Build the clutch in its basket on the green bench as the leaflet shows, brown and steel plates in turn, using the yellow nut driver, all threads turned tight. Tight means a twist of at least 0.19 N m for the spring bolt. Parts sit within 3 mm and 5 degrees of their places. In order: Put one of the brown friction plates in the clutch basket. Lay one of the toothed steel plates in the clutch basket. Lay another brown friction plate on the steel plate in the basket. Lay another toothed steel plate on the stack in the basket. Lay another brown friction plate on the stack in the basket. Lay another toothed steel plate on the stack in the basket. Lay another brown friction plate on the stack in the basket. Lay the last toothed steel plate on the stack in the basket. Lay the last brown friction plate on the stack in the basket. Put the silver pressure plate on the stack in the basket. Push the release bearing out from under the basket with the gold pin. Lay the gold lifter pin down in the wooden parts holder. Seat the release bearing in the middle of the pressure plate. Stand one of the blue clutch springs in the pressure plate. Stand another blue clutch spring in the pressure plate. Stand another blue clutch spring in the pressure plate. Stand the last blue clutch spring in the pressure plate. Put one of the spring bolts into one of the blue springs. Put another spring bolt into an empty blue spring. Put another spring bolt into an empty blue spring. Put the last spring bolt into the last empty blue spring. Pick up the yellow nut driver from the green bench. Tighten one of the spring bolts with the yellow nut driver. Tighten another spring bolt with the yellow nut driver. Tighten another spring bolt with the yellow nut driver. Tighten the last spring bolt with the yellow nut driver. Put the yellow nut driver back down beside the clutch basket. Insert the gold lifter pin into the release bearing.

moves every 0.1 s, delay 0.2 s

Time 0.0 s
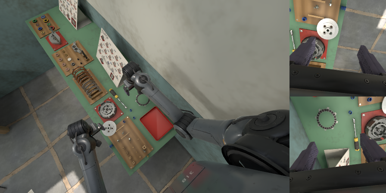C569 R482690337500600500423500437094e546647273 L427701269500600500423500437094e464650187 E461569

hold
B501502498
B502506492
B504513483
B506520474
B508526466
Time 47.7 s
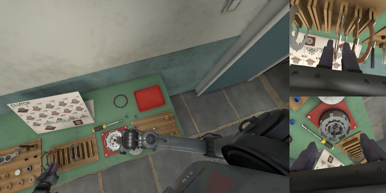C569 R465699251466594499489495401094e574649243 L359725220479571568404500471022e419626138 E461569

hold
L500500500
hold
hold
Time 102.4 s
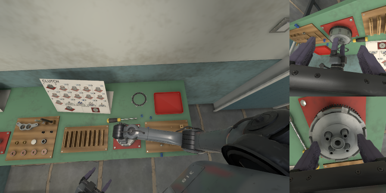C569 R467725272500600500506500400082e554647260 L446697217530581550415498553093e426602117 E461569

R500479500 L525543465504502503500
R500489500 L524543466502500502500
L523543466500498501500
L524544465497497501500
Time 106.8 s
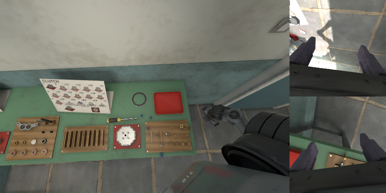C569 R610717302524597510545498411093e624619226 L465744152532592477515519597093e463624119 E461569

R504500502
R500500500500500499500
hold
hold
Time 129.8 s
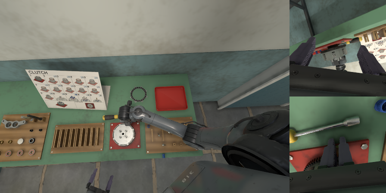C568 R473725294500600500600500506011e555650263 L440720218517549585420457541093e451625117 E461569

R494500500500496500500
R494501500500496500500
R494500500500496500500
R494500500500496500500
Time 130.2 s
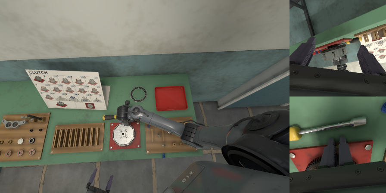C568 R471725294500600500599500512011e553650265 L440720218517549585420457541093e451625117 E461569

R494501500500496500500
R494501500500496500500
R495501499500495500500
R494501499500495500500
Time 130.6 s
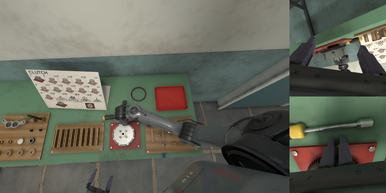C568 R468725294500600500598500518011e550649266 L440720218517549585420457541093e451625117 E461569

R494501499500495500500
R494501499500495500500
R495501499500495500500
R495501499500495500500
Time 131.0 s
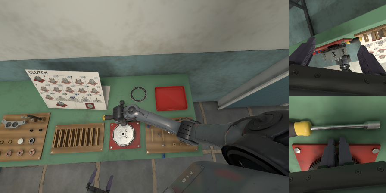C568 R465725294500600500597500526011e548648268 L439720218517549585420457541093e451625117 E461569

R495501499500495500500
R494501498500495500500
R494500498500495500500
R494500498500496500500
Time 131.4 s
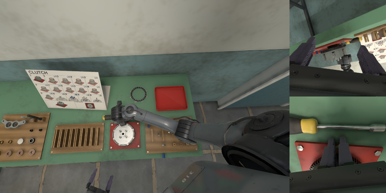C568 R463725293500600500594500533011e546648269 L440720218517549585420457541093e451625117 E461569

R494501498500496500500
R495501498500495500500
R495501498500495500500
R495501498500496500500
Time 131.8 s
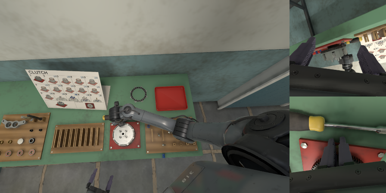C568 R461725293500600500592500540011e543647270 L439720218517549585420457541093e451625117 E461569

R494501497500496500500
R495501497500495500500
R495501498500495500500
R495501498500495500500
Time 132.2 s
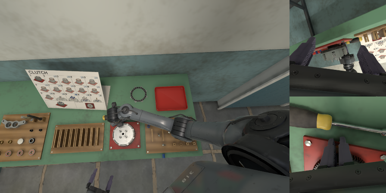C568 R458725292500600500589500546011e541646271 L439720218517549585420457541093e451625117 E461569

R495501497500495500500
R495501496500495500500
R495501496500496500500
R495501496500496500500
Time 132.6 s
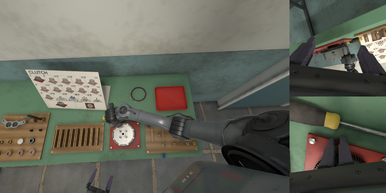C568 R456725291500600500585500553011e539645272 L439720218517549585420457541093e451625117 E461569

R495501496500495500500
R495501496500495500500
R496501496500495500500
R496501496500495500500
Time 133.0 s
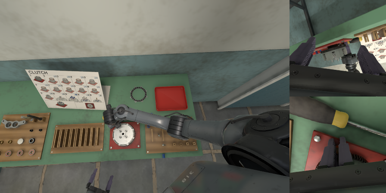C568 R454725289500600500581500558011e537644273 L439720218517549585420457541093e451625117 E461569

R496501496500495500500
R496501496500495500500
R496501496500495500500
R496501496500496500500
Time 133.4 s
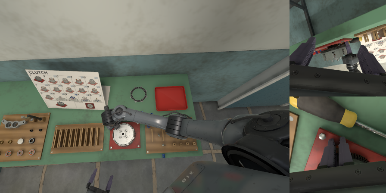C568 R452725288500600500576500565011e535643273 L439720218517549585420457541093e451625117 E461569

R496501495500496500500
R496501495500495500500
R496501495500495500500
R496501495500496500500
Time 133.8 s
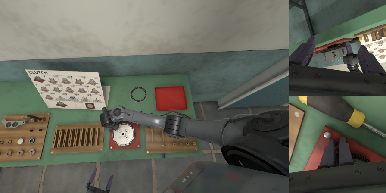C568 R450725286500600500572500570011e533642273 L439720218517549585420457541093e451625117 E461569

R496501495500497500500
R497501496500497500500
R498501496
R498501496
